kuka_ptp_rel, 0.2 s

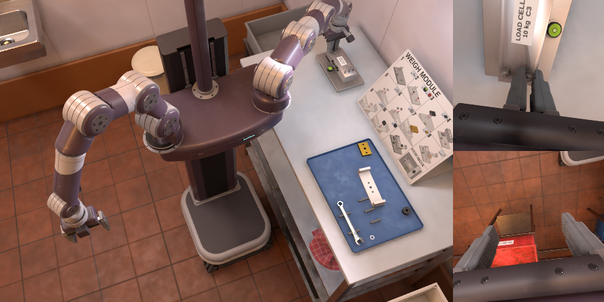R joints 60 13 39 95 0 33 -60, 236 -498 244, 0 0 -100, 0 100 0, 94. L joints 125 80 9 39 0 52 52, -257 638 84, 0 -1 -100, -6 -100 1, 12. Torso joints 888. Base. Camera 824 -224 1496, -48 15 -87, 37 93 -4

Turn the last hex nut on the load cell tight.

L: PTP_REL {A1 -0.02, A2 -0.30, A3 0.24, A4 0.32, A5 0.00, A6 -0.27, A7 -23.41}
L: GRIP(0.0)
